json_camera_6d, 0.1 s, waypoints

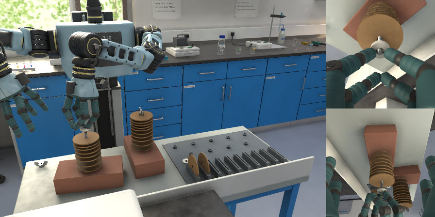R -363 29 722, 38 83 41, -14 -39 91, 112, tips 19 -66 131, 19 66 131, -19 66 131, -19 -66 131. L -235 45 738, -14 97 21, 83 23 -51, 9, tips 19 12 130, 19 -13 130, -19 -6 128, -19 7 128. Base. Camera 534, 0 -92 -39
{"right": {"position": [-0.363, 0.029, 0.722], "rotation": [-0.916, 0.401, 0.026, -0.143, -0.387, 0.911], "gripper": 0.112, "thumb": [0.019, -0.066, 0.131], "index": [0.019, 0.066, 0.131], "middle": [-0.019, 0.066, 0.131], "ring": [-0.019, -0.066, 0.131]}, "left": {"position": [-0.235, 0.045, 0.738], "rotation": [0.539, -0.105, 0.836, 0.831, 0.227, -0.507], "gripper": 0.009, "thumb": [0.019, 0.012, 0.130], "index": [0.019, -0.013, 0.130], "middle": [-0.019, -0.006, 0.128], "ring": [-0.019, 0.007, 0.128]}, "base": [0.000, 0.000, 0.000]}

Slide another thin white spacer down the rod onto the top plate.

{"right": {"position": [-0.362, 0.029, 0.723], "rotation": [-0.920, 0.389, 0.036, -0.130, -0.392, 0.911], "gripper": 0.112, "thumb": [0.019, -0.066, 0.131], "index": [0.019, 0.066, 0.131], "middle": [-0.019, 0.066, 0.131], "ring": [-0.019, -0.066, 0.131]}, "left": {"position": [-0.235, 0.067, 0.747], "rotation": [0.538, -0.096, 0.838, 0.831, 0.226, -0.508], "gripper": 0.001, "thumb": [0.019, 0.005, 0.127], "index": [0.019, -0.002, 0.126], "middle": [-0.019, -0.001, 0.125], "ring": [-0.019, 0.002, 0.126]}, "base": [0.000, -0.001, 0.000]}
